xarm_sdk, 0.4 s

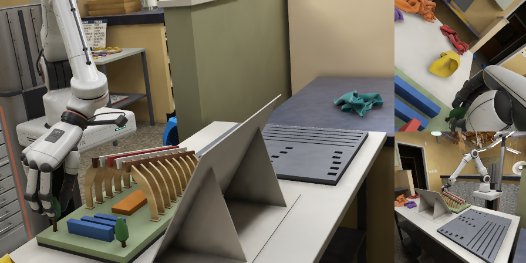R 496 -370 86, -10 -16 -98, 18 -97 14, 19, tips 22 46 177, 33 86 178, 9 86 178, -15 61 79, -31 59 72. Base. Camera 1469 -928 575, -64 71 -31, 76 64 -10
arm.set_servo_cartesian([495.6, -369.9, 86.1, 172.0, 7.2, 9.4])
arm.set_gripper_position(120)
arm.move_thumb(21.5, 45.8, 176.6)
arm.move_index(33.2, 86.4, 177.7)
arm.move_middle(8.9, 86.4, 178.1)
arm.move_ring(-14.5, 60.9, 79.3)
arm.move_little(-31.3, 59.4, 72.1)
base.move(0.0, 0.0, 0.0)

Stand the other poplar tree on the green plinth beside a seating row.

arm.set_servo_cartesian([496.7, -367.6, 83.5, 171.9, 7.1, 9.4])
arm.set_gripper_position(29)
arm.move_thumb(21.7, 59.9, 172.6)
arm.move_index(32.2, 80.7, 175.9)
arm.move_middle(8.6, 78.4, 175.1)
arm.move_ring(-14.9, 60.6, 79.3)
arm.move_little(-30.6, 59.3, 72.1)
